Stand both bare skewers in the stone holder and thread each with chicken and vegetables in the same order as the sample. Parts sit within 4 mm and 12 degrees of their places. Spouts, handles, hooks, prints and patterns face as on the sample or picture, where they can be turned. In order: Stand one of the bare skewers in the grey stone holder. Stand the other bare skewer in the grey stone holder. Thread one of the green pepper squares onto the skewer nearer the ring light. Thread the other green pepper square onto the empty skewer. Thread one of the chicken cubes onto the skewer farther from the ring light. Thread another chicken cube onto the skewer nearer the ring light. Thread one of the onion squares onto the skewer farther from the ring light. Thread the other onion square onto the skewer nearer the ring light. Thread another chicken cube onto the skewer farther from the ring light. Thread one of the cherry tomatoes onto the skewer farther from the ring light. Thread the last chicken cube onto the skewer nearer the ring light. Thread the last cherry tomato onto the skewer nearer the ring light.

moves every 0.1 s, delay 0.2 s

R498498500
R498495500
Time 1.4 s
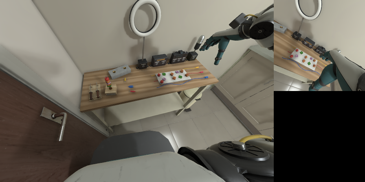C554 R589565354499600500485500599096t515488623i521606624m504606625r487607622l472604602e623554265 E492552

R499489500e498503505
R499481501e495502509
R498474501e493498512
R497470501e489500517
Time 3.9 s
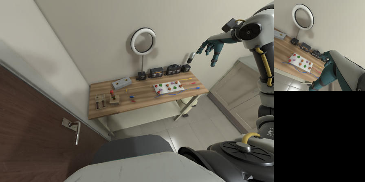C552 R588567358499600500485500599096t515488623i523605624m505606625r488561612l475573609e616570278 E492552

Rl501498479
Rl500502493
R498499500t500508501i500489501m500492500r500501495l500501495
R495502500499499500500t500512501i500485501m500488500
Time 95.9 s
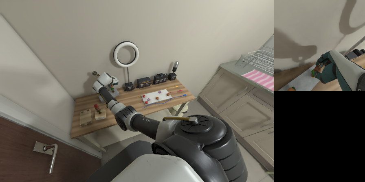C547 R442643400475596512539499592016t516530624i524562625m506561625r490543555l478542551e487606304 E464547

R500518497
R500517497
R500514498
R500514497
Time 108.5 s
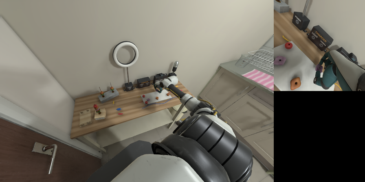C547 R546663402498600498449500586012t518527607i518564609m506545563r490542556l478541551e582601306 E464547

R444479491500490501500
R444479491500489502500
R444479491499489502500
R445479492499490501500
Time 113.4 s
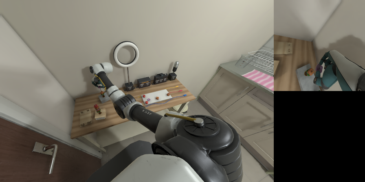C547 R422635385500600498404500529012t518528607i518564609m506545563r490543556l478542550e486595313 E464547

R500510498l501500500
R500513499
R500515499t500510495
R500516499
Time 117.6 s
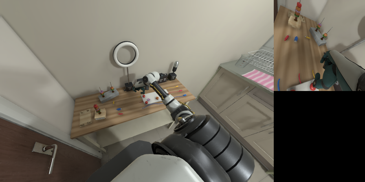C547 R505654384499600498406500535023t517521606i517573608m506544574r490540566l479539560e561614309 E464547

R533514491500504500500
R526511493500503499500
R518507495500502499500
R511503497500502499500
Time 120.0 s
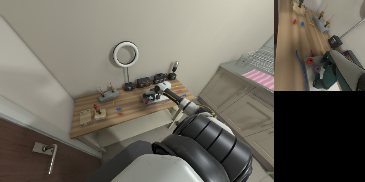C547 R526669380499600498409500542021t517522606i517572608m506544574r490540566l479539560e581606301 E464547

Ri500495500
Rt501502500i501495500
Rt501500500i500499500
Rt500501499i500498499l500500499
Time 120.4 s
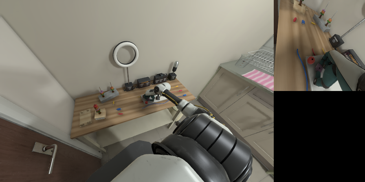C547 R526672380499600498409500542014t517526606i517565608m506544574r490540566l479539560e580608301 E464547

Rt500504498i501496498m500500497r500500497l500500497
Rt500505498i501495497l501500497
Rm500500497r500500497
Rt500506498i501493498m500500497r500500497l501501497
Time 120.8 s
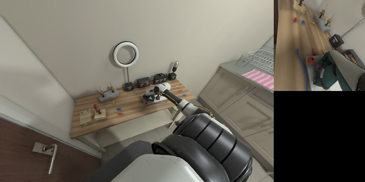C547 R526671380499600498409500542013t517526606i518564608m506544573r490540565l478539559e580608301 E464547

Rm500500497
Rm500500497r500500497
R499498500m500500497r500500497l500500498
R499495500
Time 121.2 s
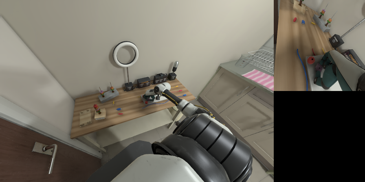C547 R526671380499600499409500542012t517527607i518565608m506544569r490540561l479540555e580607301 E464547

R497490500i501493497m500500497r500501498l500500498
R493485501499502500500
R488480503499505500500
R482475505499508500500t501506497m500501498r499501499l500501499
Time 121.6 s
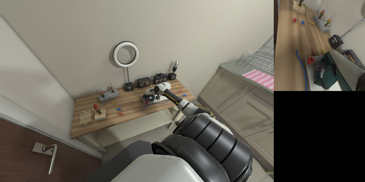C547 R526670380499600498409500542012t517527607i518564608m506544566r491540558l479540553e581607301 E464547

R477472507500511500500
R471470509500513500500
R466472510500516500500r500501499l500501499
R461474512500518500500
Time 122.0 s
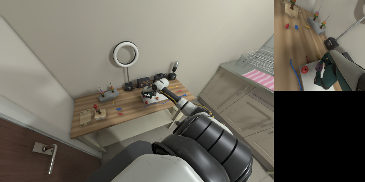C547 R519661382499600497414500551012t517527607i518564608m506545563r490541557l478541552e579607302 E464547

R459478513500520500500
R459481513500521500500
R459484512500521500500
R459484511500521499500
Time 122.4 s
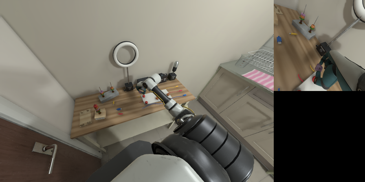C547 R505651387498600497429500570012t517527607i518564608m506545563r490542556l478542551e562617304 E464547

R460483510500520499500
R461482510500520499500
R463481509500520499500
R462480509500521499500
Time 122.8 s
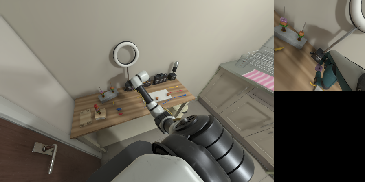C547 R491646391497600497449501586012t517527607i518564608m506545563r490542556l478542551e535622305 E464547

R461480508501520498500
R458481507501520498500
R456483505501518499500
R455484505501516499500
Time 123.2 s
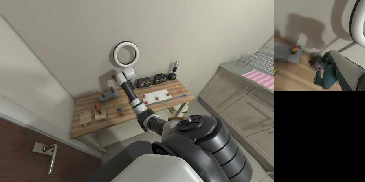C547 R473638396497600497479502598012t517527607i518564608m506545563r490542556l478542551e511618306 E464547

R456487504501514499500
R458489502501512500500
R464492500501509500500
R471493500501506500500
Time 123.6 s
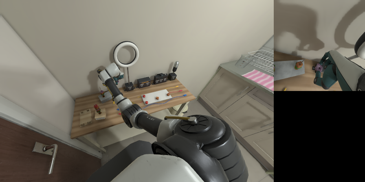C547 R456632399498600498503502600012t517527607i518564608m506545563r490542556l478542551e493607308 E464547

R480495499501504500500
R488497499
R494499498501501500500
hold
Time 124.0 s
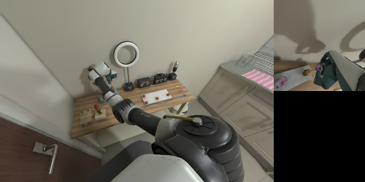C547 R443630399498600499513501599012t517527607i518564608m506545563r490542556l478542551e484598309 E464547

hold
hold
hold
hold
R501497498
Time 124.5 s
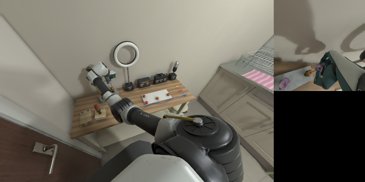C547 R442630399498600500514500599012t517527607i518564608m506545563r490542556l478542551e483597309 E464547

hold
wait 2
R500499498t501507496i501492497r500501500
R500500498t502510495i502490496
R501503498
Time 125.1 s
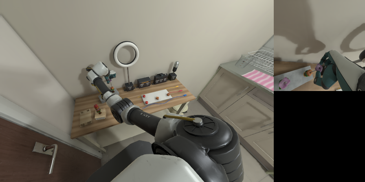C547 R442630399498600500514500599012t517527607i518564608m506545563r490542556l478542551e483597309 E464547

R501505498t501510495i502489495
R501508498
R500510498
R500512498
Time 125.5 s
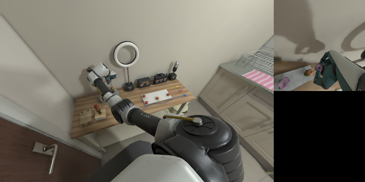C547 R442632399498600500514500599012t518528607i518564608m506545563r490543556l478542551e483598308 E464547

R500514498
R500517498
R500519498
R500520498
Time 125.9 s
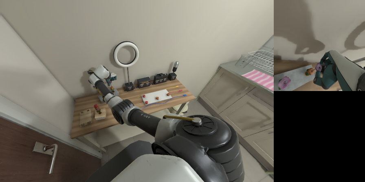C547 R442636399498600501514500599012t518528607i518564608m506545563r490543556l478542551e484599308 E464547

R500520498
R500519498
R500519498
R500518498
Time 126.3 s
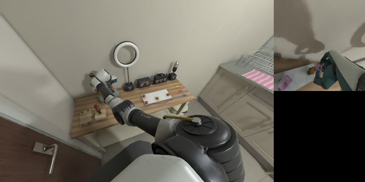C547 R442643399498600500514500599012t518528607i518564608m506545563r490543556l478542551e484600308 E464547

R500515498
R501511498
R500507498
R500506497
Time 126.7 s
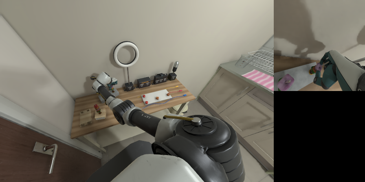C547 R442649399498600500514500599012t518528607i518564608m506545563r490543556l478542551e485600308 E464547

hold
hold
hold
hold
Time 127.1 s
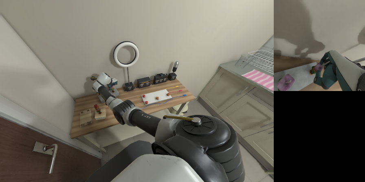C547 R442650400498600501514499599011t518528606i518564607m506545563r490543556l478542551e485600308 E464547

R501503497t500507497i501492497
R501501497t500502499i500497499
R500500498t500499500i500501500
R500499498t500496500i500503500
R502497497t499494500i499504500
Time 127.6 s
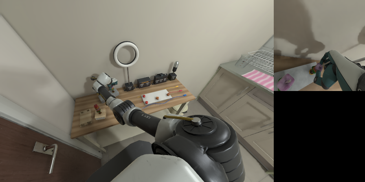C547 R442650399498600501514500599011t518529606i518565607m506545563r490543556l478542551e485600308 E464547

R504494497t497488502i498513500m500499505r500498503l500498504
R509490497500501501500t498490501m500499506r500497504l500499503
R515488497500502501500t499495500i499507500m500500506r500498506l501498506
R523489497501502501500t501499499i500501500m500500506l501500503
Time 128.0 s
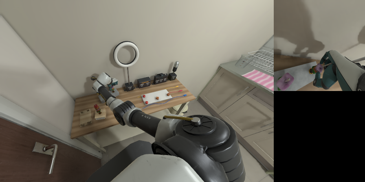C547 R443649399498600500514500599021t516522607i517571608m506544564r490542557l478541551e486601307 E464547

R527489497501503502500m500500505l500500503
R528492496500503502500m500500504r500500502l500500502
R525494496500503502500m500500502r500500502
R520497497500502502500r500500502
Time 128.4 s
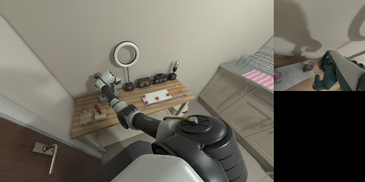C547 R451645398496600501517500599029t516516607i516578608m506544572r490540563l478540557e491607305 E464547

R514498497500502502500r500500502l500500501
R507498498
R502499498
hold
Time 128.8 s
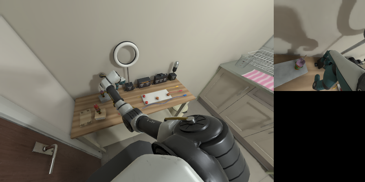C547 R459644397493600501520500598029t516516607i516578608m506544574r490540565l478540558e496612303 E464547

Rl501499501
hold
Rt500500501i500501502m500500501
Rt501496508i500507510m499501512
Rt502487515i502517516m498514534
Rt498477515i505523513m499537546
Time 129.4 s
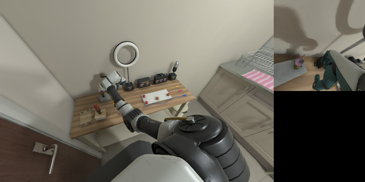C547 R460644397493600501521501598030t516516607i516578608m506544574r490540566l479539560e496613303 E464547

Rt498478508i507518506m501557536
Rt499486501i506506501m502541517
Rt500494499i503502500m501526502
Rm500511498
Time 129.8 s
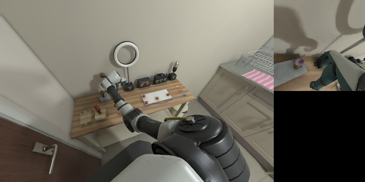C547 R460644397493600501521501598082t516494624i520604625m505579623r490540566l479539560e496613303 E464547

Rm500507499
hold
R502498498t499511501i500488500m500488500
R506499498500501500500m500488500
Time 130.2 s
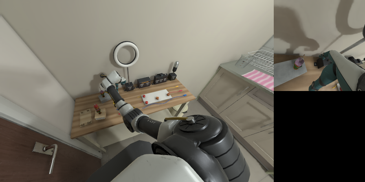C547 R460644397493600501521501598096t516488623i523604625m506605625r490540566l479539560e496613303 E464547

R513499499501502501500t500514501i500489500m500489500
R520499499501503501500t500511500i500489500m500488500
R529501498501505502500t500512500i500488500m500488500
R537502497501506503500t500512500i500489500m500488500
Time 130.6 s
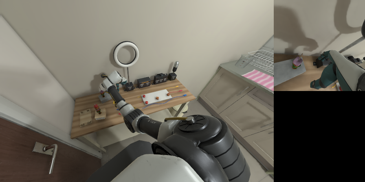C547 R463645397492600501522500598078t515500625i523592625m506594625r490540566l479539560e498614303 E464547

R545503496501507503500t500511500i500490500m500488500
R552503496501508503500t500509500i500495500m500495500
R556503495502509504500t500502500i500496500m500495500
R558503495502509504500t500502500
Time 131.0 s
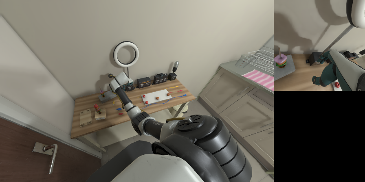C547 R477646397489599503529500596048t515515625i523577626m506579626r490540566l479539560e509620302 E464547

R558504495501509504500t500503499i500497499m500497499l500500499
R559504495501509503500t500501500i500499500m500499500l500501500
R558504494501509503500t500501500
R558504494501510503500
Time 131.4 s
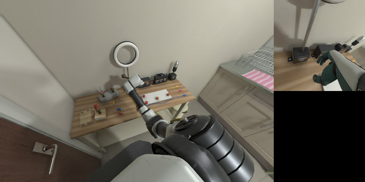C547 R500648396484598507541500591039t515519624i523573625m506574625r490540566l479539560e530625300 E464547

R558504495501510503500
R557505496501510502500l500499500
R557505497501511501500
R557505497501512501500
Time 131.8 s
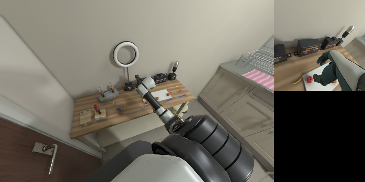C547 R523651394481597511553501585038t515520624i523573626m506574625r490540566l479540560e556623298 E464547

R557505498502512501500
R557505499501512501500
R552505499501511500500
R547504500501511500500
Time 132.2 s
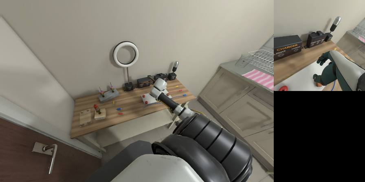C547 R544653394481597515564501576038t515520624i523573626m506574625r490540566l479539560e580610296 E464547

R539504500501509500500
R532503500500507499500
R523502500500506499500
R516500500
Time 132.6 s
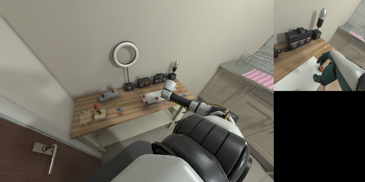C547 R567656394483596520576501564038t515520624i523573626m506574625r490540566l479539560e594595297 E464547

R509500499500502500500
hold
hold
hold
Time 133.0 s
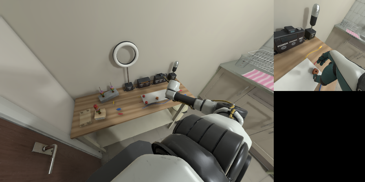C547 R574657394484597521580500560038t515520624i523573626m506574625r490540566l479539560e597589298 E464547

hold
hold
R498498500
hold
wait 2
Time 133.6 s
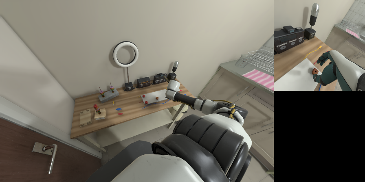C547 R574657394484597521580500560038t515520624i523573626m506574625r490540566l479539560e597590298 E464547

R499500500500503500500
R499503499500505500500
R499508498501507499500
R499512498501507499500t500505500i500495500m500495500
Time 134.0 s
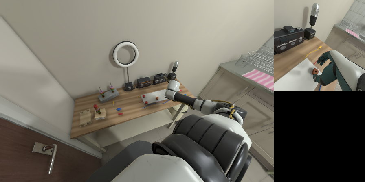C547 R574657394485597521581500559038t515520624i523573626m506574625r490540566l479539560e596591298 E464547

R499514498500506500500
R499514499500505500500t500505500i500494500m500495500
R499512499t500505500i500494500m500495500
R499508499t500504500i500494500m500495500
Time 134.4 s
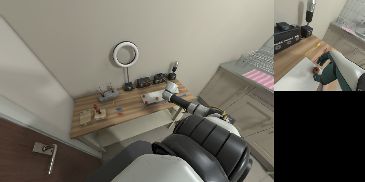C547 R574661394487597523585500552033t515523624i523570626m506571626r490540566l479539560e590601296 E464547

Rt500504500i500494500m500495500
Rt499500500i500499500m500495500
Rt500503499i500498499m500499499
Rt501510497i500495498m500497498r500500498l500501498
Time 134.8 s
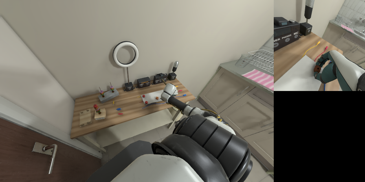C547 R574666394487597523587500549021t515527625i523563626m506564626r490540566l479539560e586605295 E464547

R499499500t501517495i499492498m500494497r500500497l501500497
Rt501518495i499491498m500492497r500500497l501501497
Ri498491497r500500497l501501497
R499497499r500500497
